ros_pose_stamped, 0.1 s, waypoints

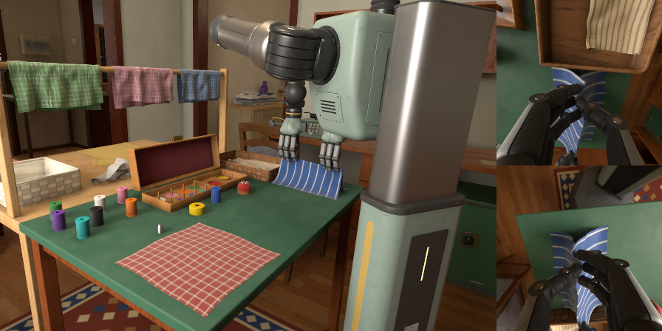R 278 -78 91, -1 0 -100, -53 85 0, 0, tips 0 -5 142, 23 4 144, 0 12 147, -23 4 144. L 417 5 96, 0 0 -100, 53 -85 0, 0, tips 0 4 143, 23 -6 145, 0 -12 148, -23 -1 145. Base. Camera -609 633 389, 88 -39 -27, -40 -92 4
right_pose: {position: {x: 0.2783, y: -0.0779, z: 0.0914}, orientation: {x: 0.273, y: -0.962, z: -0.001, w: 0.004}}
right_gripper: {position: 0.0000}
right_thumb: {thumb_x: 0.0000, thumb_y: -0.0048, thumb_z: 0.1420}
right_index: {index_x: 0.0230, index_y: 0.0045, index_z: 0.1440}
right_middle: {middle_x: 0.0000, middle_y: 0.0118, middle_z: 0.1465}
right_ring: {ring_x: -0.0230, ring_y: 0.0036, ring_z: 0.1442}
left_pose: {position: {x: 0.4170, y: 0.0054, z: 0.0959}, orientation: {x: 0.961, y: 0.277, z: -0.002, w: 0.002}}
left_gripper: {position: 0.0000}
left_thumb: {thumb_x: 0.0000, thumb_y: 0.0041, thumb_z: 0.1435}
left_index: {index_x: 0.0230, index_y: -0.0060, index_z: 0.1448}
left_middle: {middle_x: 0.0000, middle_y: -0.0117, middle_z: 0.1477}
left_ring: {ring_x: -0.0230, ring_y: -0.0015, ring_z: 0.1448}
base: {forward: 0.0000, left: 0.0000, turn_left: 0.000}

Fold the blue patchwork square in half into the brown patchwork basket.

right_pose: {position: {x: 0.2890, y: -0.0859, z: 0.1092}, orientation: {x: 0.273, y: -0.962, z: -0.001, w: 0.004}}
right_thumb: {thumb_x: 0.0000, thumb_y: 0.0005, thumb_z: 0.1396}
right_index: {index_x: 0.0230, index_y: 0.0050, index_z: 0.1438}
right_middle: {middle_x: 0.0000, middle_y: 0.0038, middle_z: 0.1437}
left_pose: {position: {x: 0.4275, y: -0.0041, z: 0.1145}, orientation: {x: 0.961, y: 0.276, z: -0.003, w: -0.001}}
left_thumb: {thumb_x: 0.0000, thumb_y: -0.0029, thumb_z: 0.1401}
left_index: {index_x: 0.0230, index_y: -0.0058, index_z: 0.1449}
left_middle: {middle_x: 0.0000, middle_y: -0.0020, middle_z: 0.1444}
left_ring: {ring_x: -0.0230, ring_y: -0.0018, ring_z: 0.1447}
base: {forward: -0.0003, left: 0.0000, turn_left: 0.000}
